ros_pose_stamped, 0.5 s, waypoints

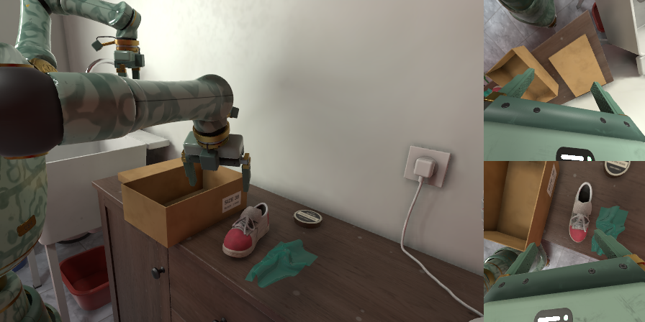R 575 23 185, 9 38 -92, 98 -22 1, 110. L 279 384 332, 0 0 -100, 0 100 0, 110. Camera 603 -605 450, 3 95 -32, 100 -2 3
right_pose: {position: {x: 0.5747, y: 0.0228, z: 0.1849}, orientation: {x: -0.764, y: -0.613, z: -0.159, w: 0.124}}
right_gripper: {position: 0.1100}
left_pose: {position: {x: 0.2795, y: 0.3839, z: 0.3318}, orientation: {x: 0.000, y: -1.000, z: 0.000, w: 0.000}}
left_gripper: {position: 0.1100}

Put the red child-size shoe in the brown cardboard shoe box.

right_pose: {position: {x: 0.6150, y: 0.0276, z: 0.1182}, orientation: {x: -0.841, y: -0.487, z: -0.208, w: 0.113}}
left_pose: {position: {x: 0.2794, y: 0.3840, z: 0.3318}, orientation: {x: 0.000, y: -1.000, z: 0.000, w: 0.000}}
